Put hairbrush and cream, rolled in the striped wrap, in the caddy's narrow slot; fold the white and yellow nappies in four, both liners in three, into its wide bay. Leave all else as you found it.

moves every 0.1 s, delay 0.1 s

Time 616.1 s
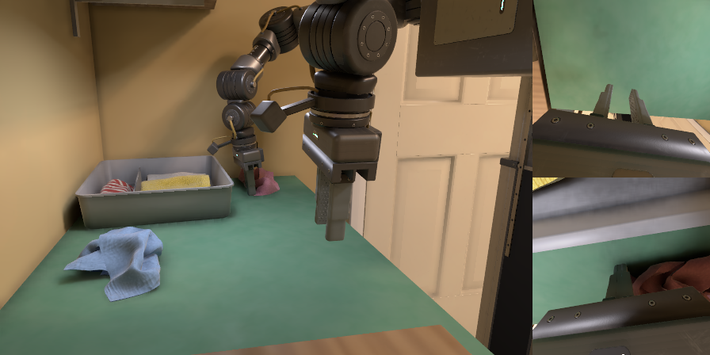C513 R486573507513599505466499594000e505461537 L515541359498599513482486597030e552456303

Re493482486
Re493483485
Re493483483
Re495488487
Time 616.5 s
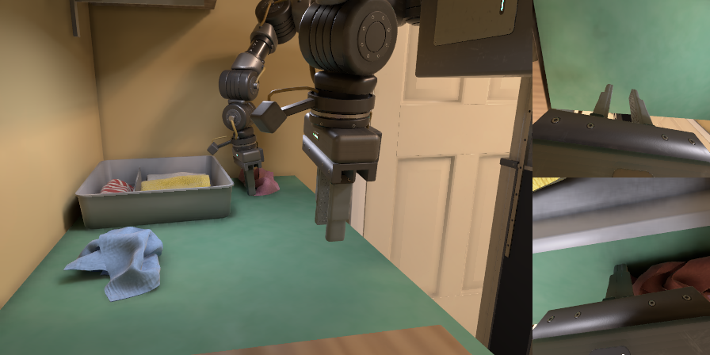C513 R486573506513599505466499594000e503456533 L515541359498599513482486597030e552456303

hold
hold
hold
R501498500499500501509
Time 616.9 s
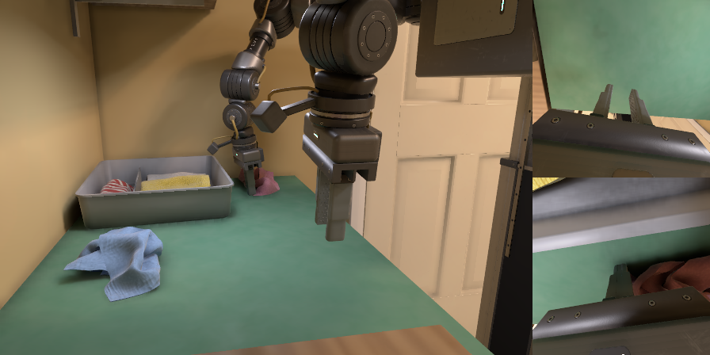C513 R486573507513599505466499594000e502452529 L515541359498599513482486597030e552456303

R502495500499500501523
R503491499499500502500e504496512
R504488499499500503513e504495515
R505488501498500504500e506495520
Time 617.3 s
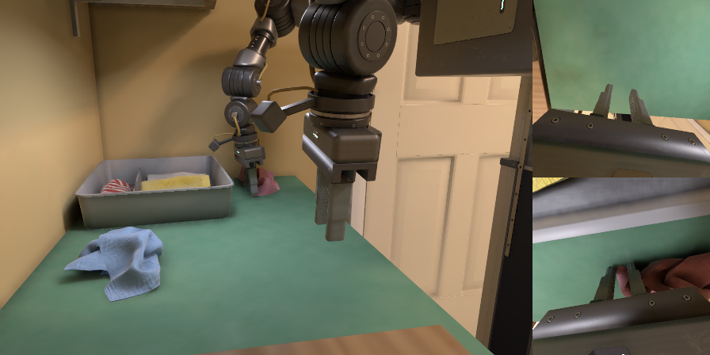C513 R487570506511599504466500594029e503451531 L515541359498599513482486597030e552456303

R506490502498499505500e508495521
R504490502498499505500e509496520
R504494501498499504500e508499517
R502496500e505501511
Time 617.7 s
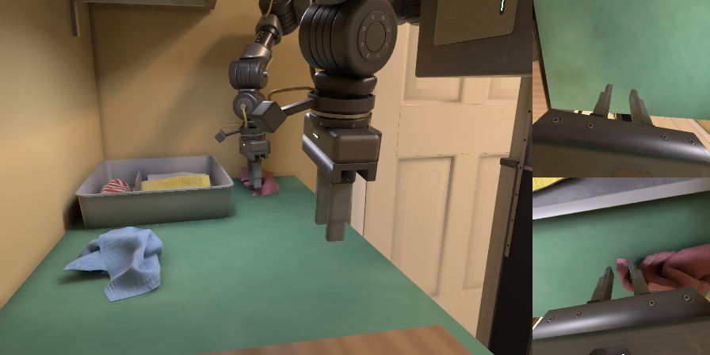C513 R489566507505600502465500594029e505449539 L515541359498599513482486597030e552456303

R502499500500500501503e501502504
R500500500500500501503e499500500
R500500500500500500503
hold
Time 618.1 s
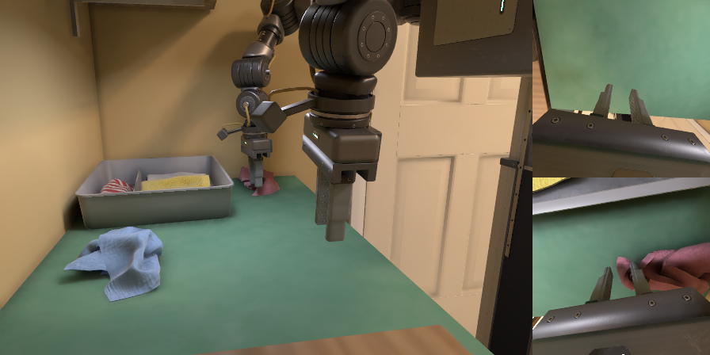C513 R489566507503600501465500594032e507450542 L515541359498599513482486597030e552456303

hold
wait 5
R500502500500499500500e501505502
R500505500500497500500e501508502
R501509501500495500500e501512502
